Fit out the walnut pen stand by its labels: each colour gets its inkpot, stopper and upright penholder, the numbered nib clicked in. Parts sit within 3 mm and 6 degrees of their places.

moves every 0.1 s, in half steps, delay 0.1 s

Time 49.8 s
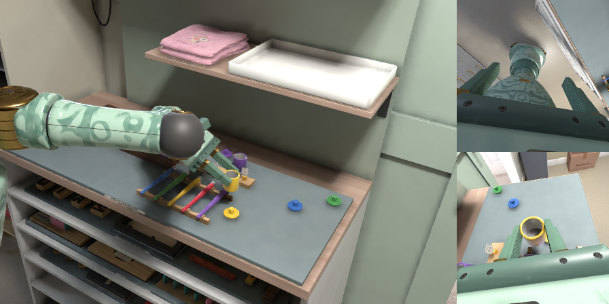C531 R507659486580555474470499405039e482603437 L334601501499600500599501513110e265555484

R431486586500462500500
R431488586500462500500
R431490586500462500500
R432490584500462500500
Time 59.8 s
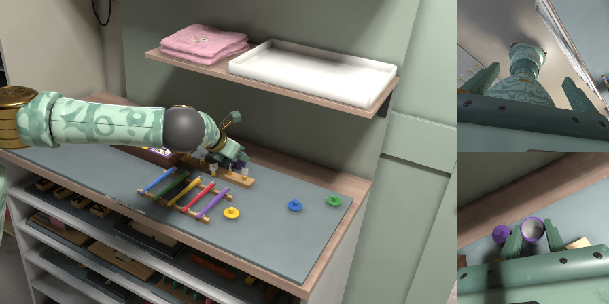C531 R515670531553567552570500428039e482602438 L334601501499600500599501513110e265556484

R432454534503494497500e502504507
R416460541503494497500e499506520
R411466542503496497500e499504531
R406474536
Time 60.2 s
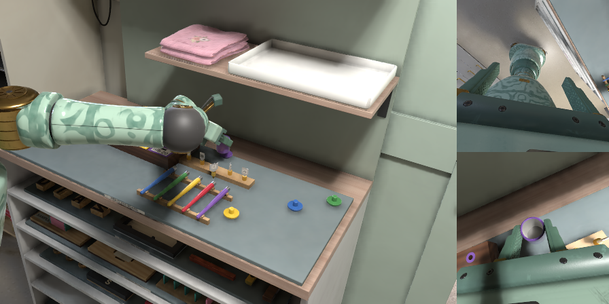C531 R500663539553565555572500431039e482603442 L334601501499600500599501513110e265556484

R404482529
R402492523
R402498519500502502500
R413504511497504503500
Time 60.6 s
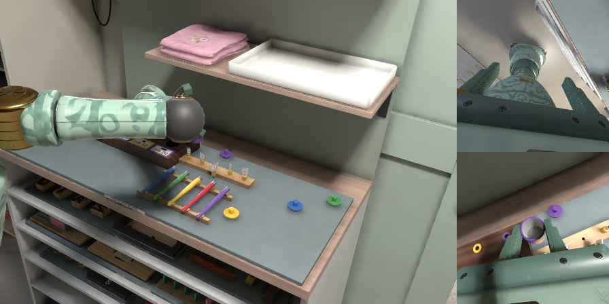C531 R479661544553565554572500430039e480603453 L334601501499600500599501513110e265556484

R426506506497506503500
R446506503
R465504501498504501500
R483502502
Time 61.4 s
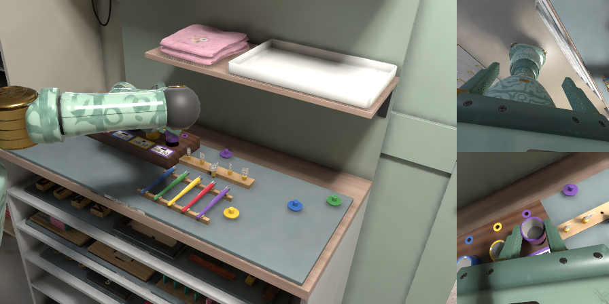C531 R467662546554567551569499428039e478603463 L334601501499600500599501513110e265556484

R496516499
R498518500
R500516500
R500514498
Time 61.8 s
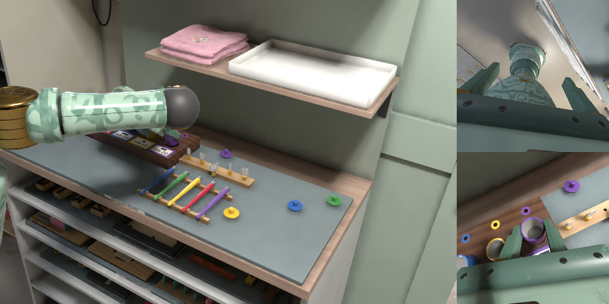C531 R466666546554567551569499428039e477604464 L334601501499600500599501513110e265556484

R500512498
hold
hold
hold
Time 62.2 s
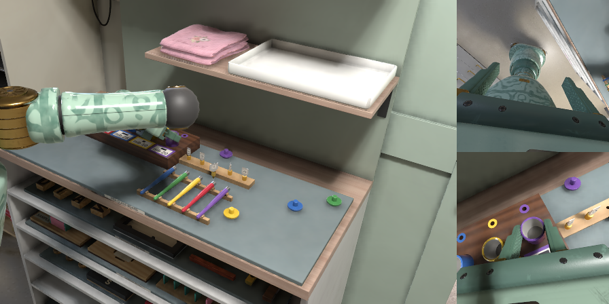C531 R466668546554567551569499428039e477604465 L334601501499600500599501513110e265556484

R498506500
R498512500
R500514498
R500510498
hold
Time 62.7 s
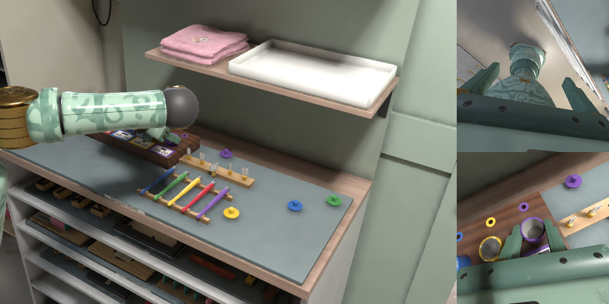C531 R466670546554567551569499428039e477604466 L334601501499600500599501513110e265556484

R498502500
hold
hold
R500502500500500502522
hold
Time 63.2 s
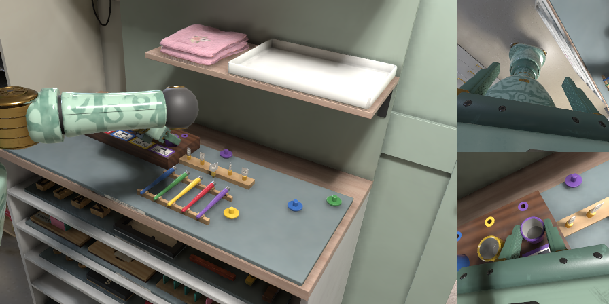C531 R466670546554567551569499428047e477604466 L334601501499600500599501513110e265556484

hold
hold
R499498498
hold
R498488500
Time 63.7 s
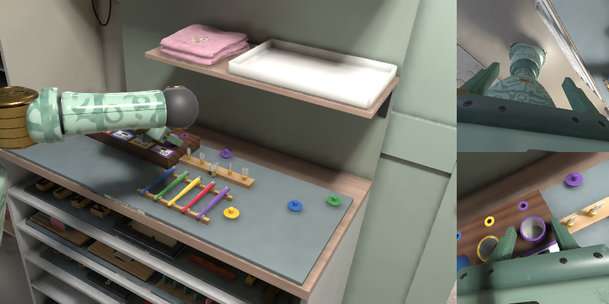C531 R466671546554567551569500428061e477604466 L334601501499600500599501513110e265556484

R498468500
R487452501500498498500
R470446505503494497500
R449452508503492497500
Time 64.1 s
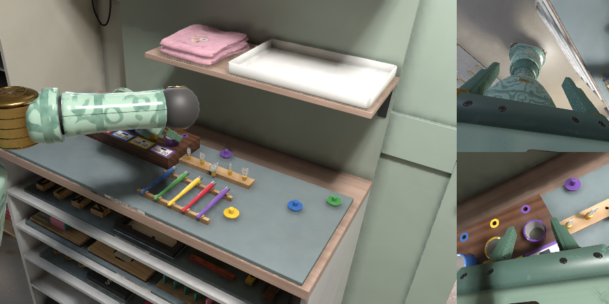C531 R463662546553566553571499429061e477603465 L334601501499600500599501513110e265556484

R430462509505490497500e487488536
R415476512505486497500
R405484515505484495500
R397494515505484495500
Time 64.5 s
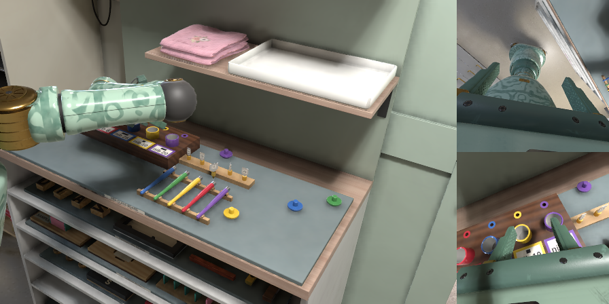C531 R446656549550563560577500436061e473601474 L334601501499600500599501513110e265556484

R393498516507482496500
R388502517507482496500
R386504517505482497500
R388504528505482497500e433502576
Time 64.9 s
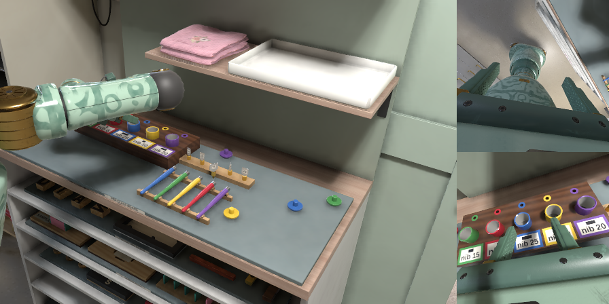C531 R426657552544559567584500445061e462603490 L334601501499600500599501513110e265556484

R395506542504482499500e431498569
R406508561502482500500
R421508577498484501500
R438508592496486501500
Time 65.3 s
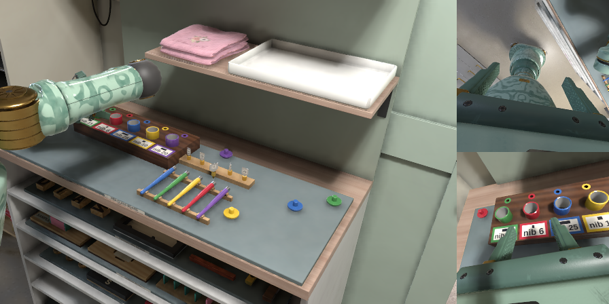C531 R404658563536557574590500456061e448603504 L334601501499600500599501513110e265556484

R450508601495488503500
R459508605493488504500
R464508604493490504500
R466508603493490502500
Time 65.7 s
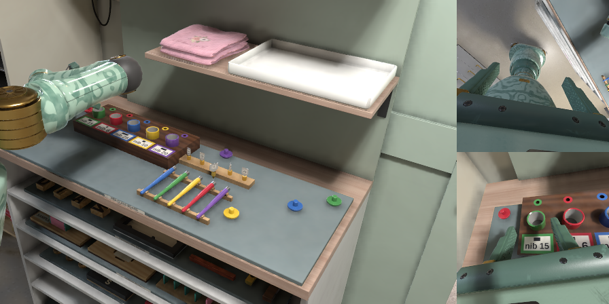C531 R393661587528562573593500464061e435605510 L334601501499600500599501513110e265556484

R468510601493490502500
R470510596493490502500e424508522
R474512586495492503500e421512519
R479516569497494503500
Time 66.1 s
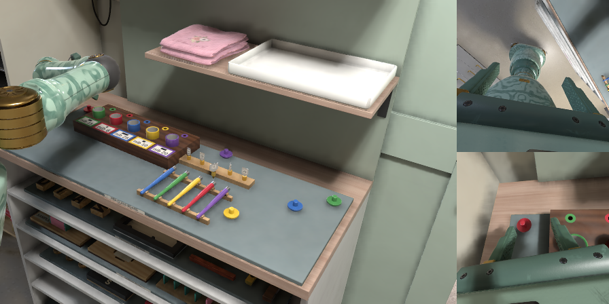C531 R386663605524566571595499469061e418607515 L334601501499600500599501513110e265556484

R489518545498496501500
R496512524500496502500
hold
hold
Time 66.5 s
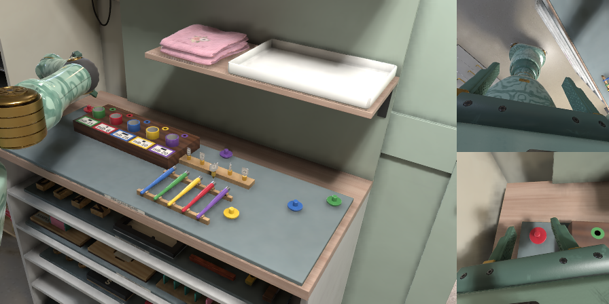C531 R384667613520567571596500472061e411610516 L334601501499600500599501513110e265556484

R502498500
hold
hold
R502512500500500500469
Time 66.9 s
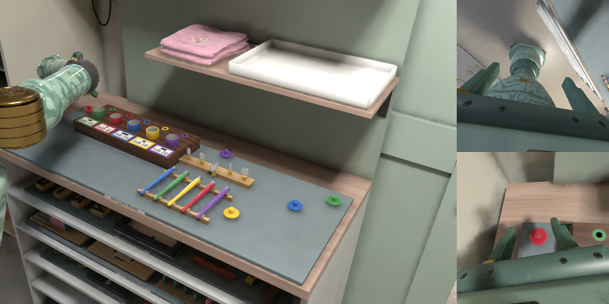C531 R384667614520567571596501472061e411610516 L334601501499600500599501513110e265556484

R503524503
R503534503
R502538500
R500538498
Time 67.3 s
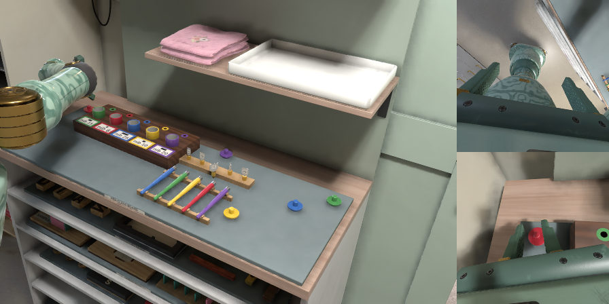C531 R385672614520567571596500472030e408614516 L334601501499600500599501513110e265556484

R500532498
R500518500
R500506500
hold
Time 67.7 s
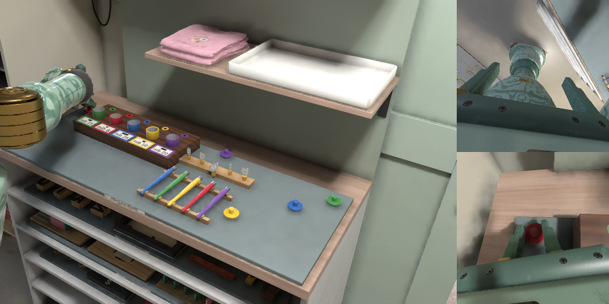C531 R384678614520567571596500472030e406617515 L334601501499600500599501513110e265556484

hold
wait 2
R500498498
hold
hold
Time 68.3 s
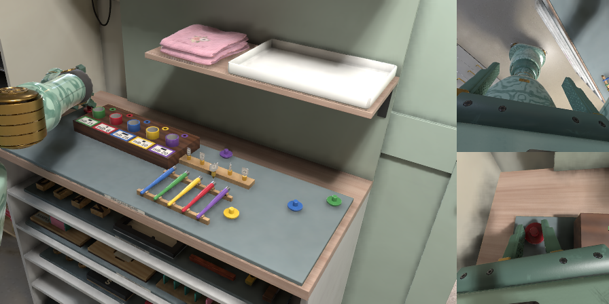C531 R385678614520567571596500472030e406617515 L334601501499600500599501513110e265556484

R500498498
hold
R500498498500500500470
hold
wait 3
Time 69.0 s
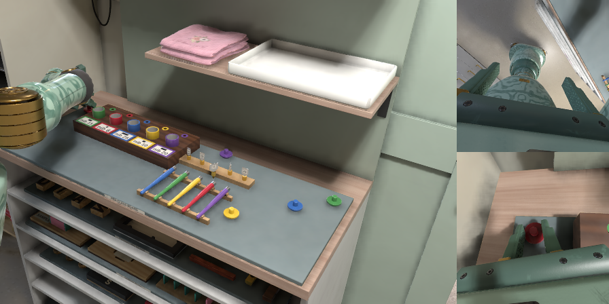C531 R385678614520567571596500472012e407617515 L334601501499600500599501513110e265556484

hold
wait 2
R505478495
R514456487
R533442469
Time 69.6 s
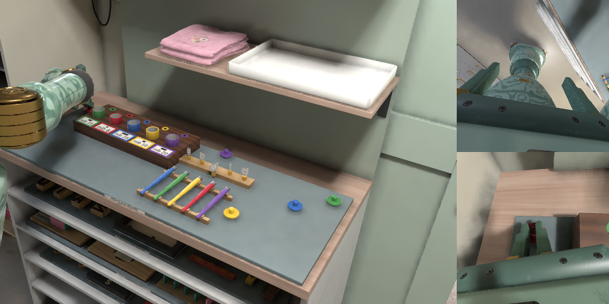C531 R386674613520567571596500472012e411614516 L334601501500600500599500513110e265556484

R549438453e598448489
R560438443
R563440437
R565446432
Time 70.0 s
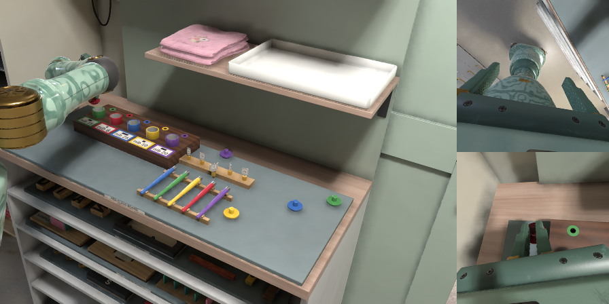C531 R397661602520567571596501472012e433604511 L334601501500600500599500513110e265556484

R568452428
R567466424
R563480423
R555500429
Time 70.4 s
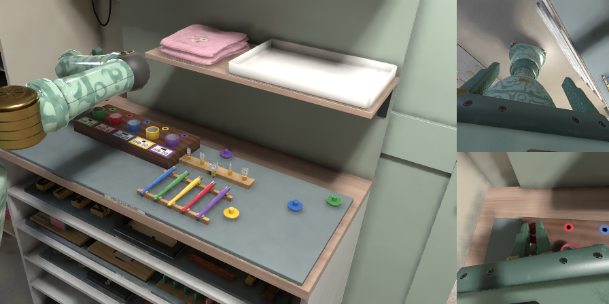C531 R410653586520567571596501472012e452600501 L334601501500600500599500513110e265556484

R546514441
R530526462
R515528483
R503518495
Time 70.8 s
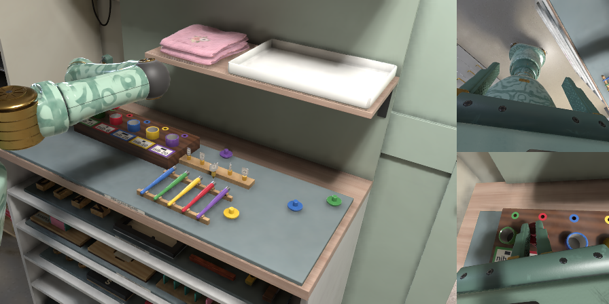C531 R417657577520567571596500472012e459602494 L334601501499600500599501513110e265556484

hold
hold
hold
R500508500e497496503
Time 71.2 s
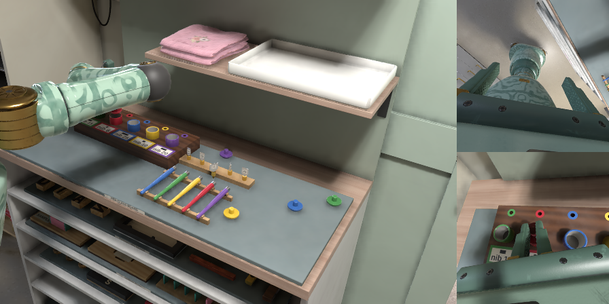C531 R417659577520567571596500472012e459602494 L334601501499600500599501513110e265556484

R498516500
R498518500
R499516498
R500512498
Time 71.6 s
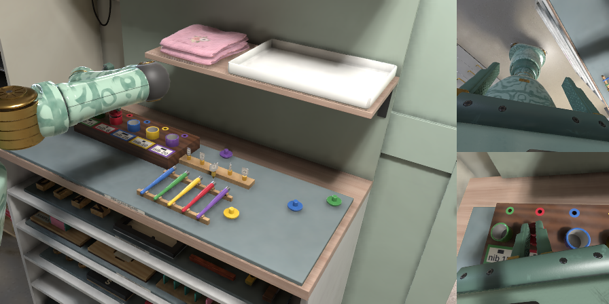C531 R417663577520567571596500472012e458603495 L334601501499600500599501513110e265556484

R500510500
R500506500
hold
hold
R500502498500500500518
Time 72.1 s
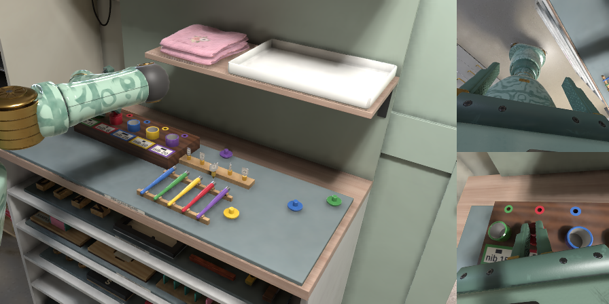C531 R417664577521567571596500472012e458603495 L334601501499600500599501513110e265556484

hold
hold
hold
hold
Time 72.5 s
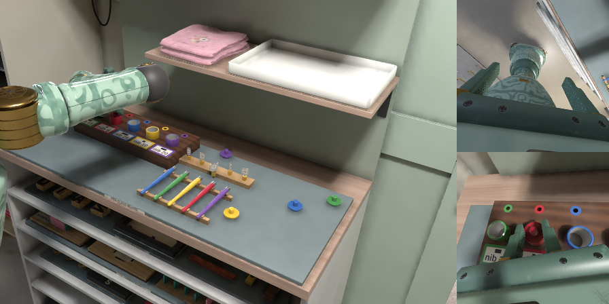C531 R417664577521567571596500472030e458603495 L334601501499600500599501513110e265556484

hold
R502486499
R505466495500502500500
R522458477500508500500
R547464452500514500500
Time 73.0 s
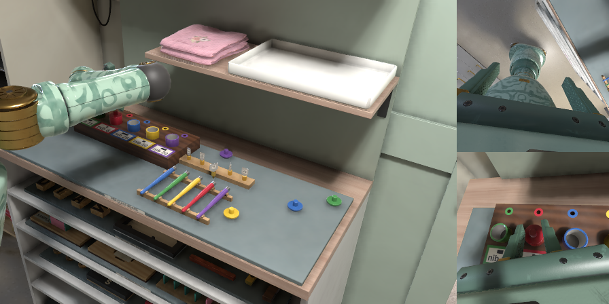C531 R419659575522567571595500470030e460601493 L334601501499600500599500513110e265556484

R568474433502520500500
R579484423502522499500
R584488422500524498500
R586490421500526500500
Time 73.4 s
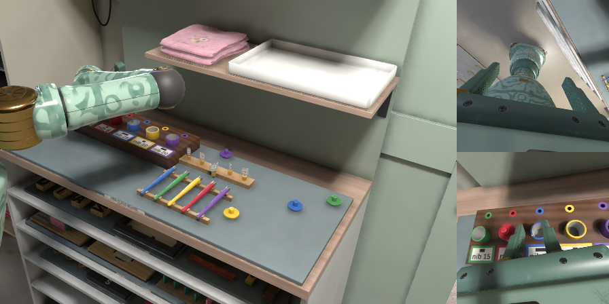C531 R435655560533566567590500456030e471601479 L334601501499600500599500513110e265556484

R586490421500526500500
R588492421500526500500
R589494423500526498500
R589494423500526498500
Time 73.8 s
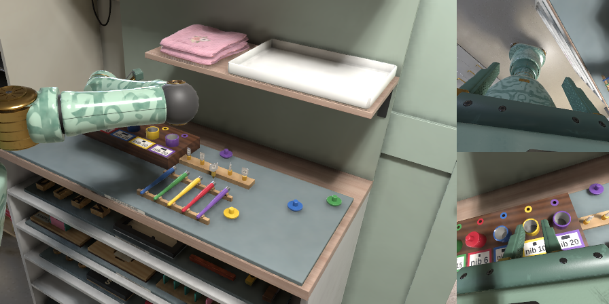C531 R453653544545566560580500440030e478602461 L334601501499600500599500513110e265556484

R589494423500528500500
R591496424500528500500
R593498426498526500500e508508411
R594498429498526500500e503512414
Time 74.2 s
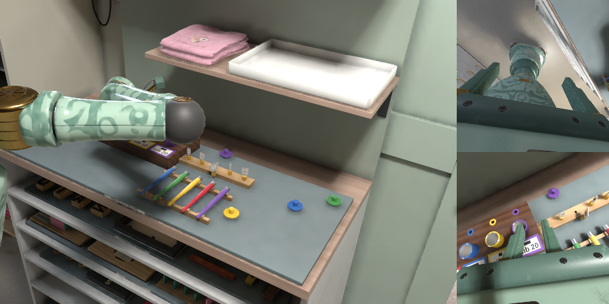C531 R472652528555566551567500426030e482603442 L334601501500600500599500513110e265556484

R593500433500528500500e498512419
R595500433500528498500e494506426
R597504434499526498500e490506432
R598504438500526500500e488504439
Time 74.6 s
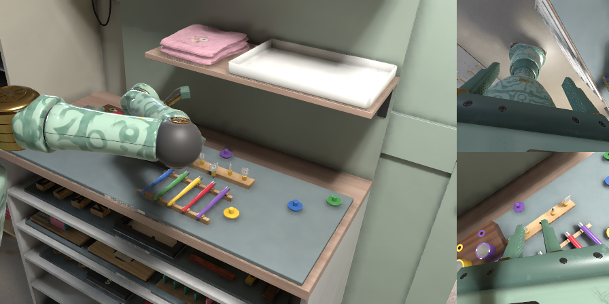C531 R492653513564566539552500414030e481605425 L334601501499600500599500513110e265556484

R600504440500528500500e489504452
R599506442500528500500e490504465
R600510447500528500500e493504478
R601512449500528500500e496500484
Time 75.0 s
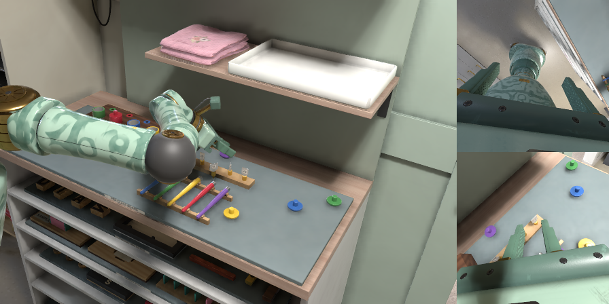C531 R516655500571567523531500405030e478605417 L334601501499600500599500513110e265556484

R600512453498526500500e498500491
R600514453498526500500e501504504
R598516455500526500500e503500511
R593518457500526500500e504502516
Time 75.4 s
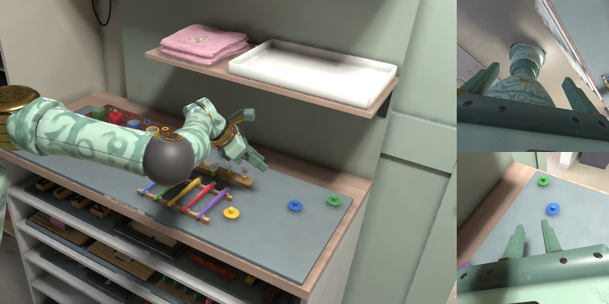C531 R535658491573567511514500401030e478606417 L334601501499600500599500513110e265556484

R586522462500522500500e505504520
R576528468500520500500e507504529
R558528475500516498500
R532528487500510498500
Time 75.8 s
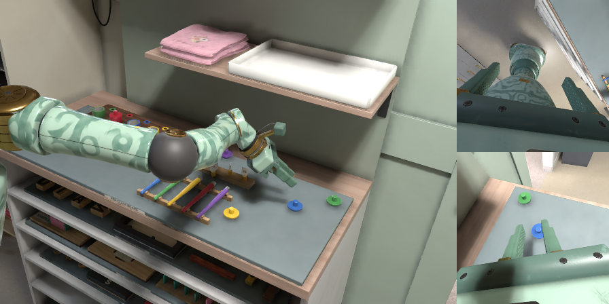C531 R552664483574567499498500400030e480606422 L334601501499600500599501513110e265556484

R514520495
R504508499
hold
hold
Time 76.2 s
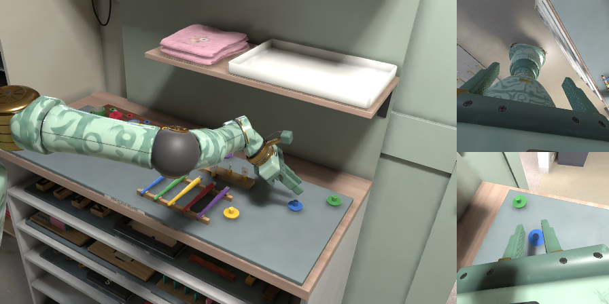C531 R553666483574567498498500400030e480606424 L334601501499600500599501513110e265556484

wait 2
R498500500
R498500501
hold
R500500500
hold
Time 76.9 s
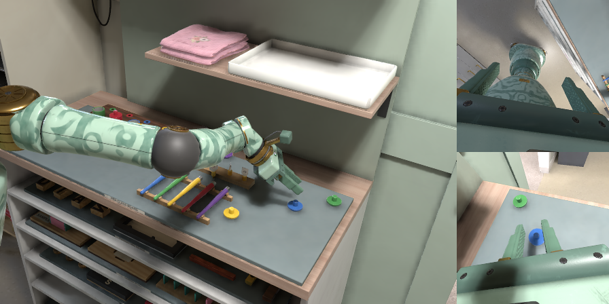C531 R553666483574567498498500400030e480606424 L334601501499600500599501513110e265556484

hold
R502514500
R502532500
R502540500
R500538500e502508515
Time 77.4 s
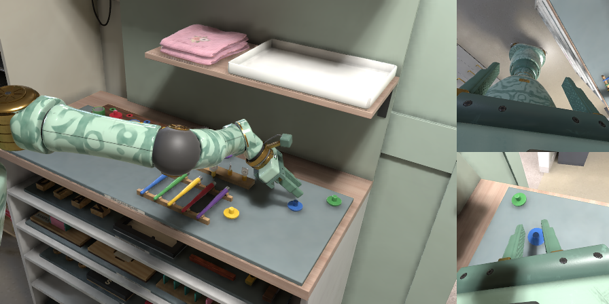C531 R554671483574567498498500400030e481606427 L334601501499600500599501513110e265556484

R500532498
R500526500
R500514500
hold
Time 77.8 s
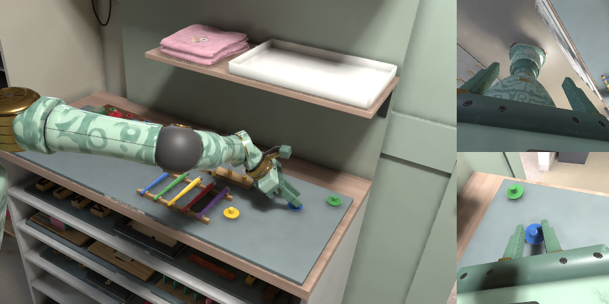C531 R554677483574567498498500400030e481607429 L334601501499600500599500513110e265556484

hold
hold
R499498498500500500470
hold
hold
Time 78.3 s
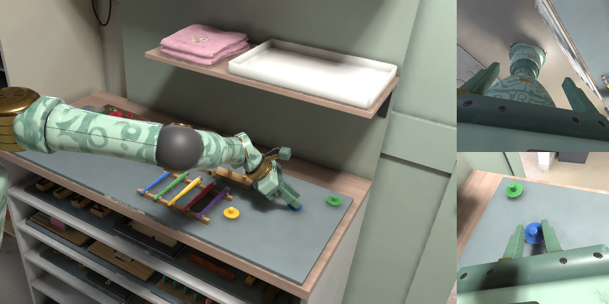C531 R554678483574567498498500400012e481607429 L334601501499600500599501513110e265556484

hold
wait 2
R490482506
R476466513
R453462521500498500500
